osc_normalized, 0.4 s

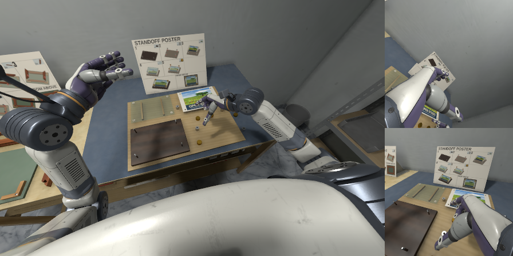R 481 -156 136, 3 61 -80, 100 1 4, 72, tips 15 -12 123, 16 105 124, 6 44 74, -10 40 66, -21 39 60. L 485 75 398, 32 -95 7, -94 -31 10, 96, tips 15 12 123, 21 -106 124, 4 -106 125, -13 -107 122, -28 -104 102. Base. Head -15 56. Camera 119 -18 584, 54 -14 -83, -26 -97 0

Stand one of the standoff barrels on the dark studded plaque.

[-0.030, 0.021, -0.015, 0.015, 0.041, 0.010, -0.50, 0.000, 0.000, 0.000, 0.000, 0.000, 0.000, 0.000, 0.000, 0.000, 0.000, 0.000, 0.000, 0.000, 0.000, 0.000, 0.000, 0.000, 0.000, 0.000, 0.000, 0.000, -1.00, 0.000, 0.000, 0.000, 0.000, 0.000, 0.000, 0.000, 0.000, 0.000, 0.000, 0.000, 0.000, 0.000, 0.000, 0.000, 0.000, 0.000, 0.000, 0.000, 0.000]
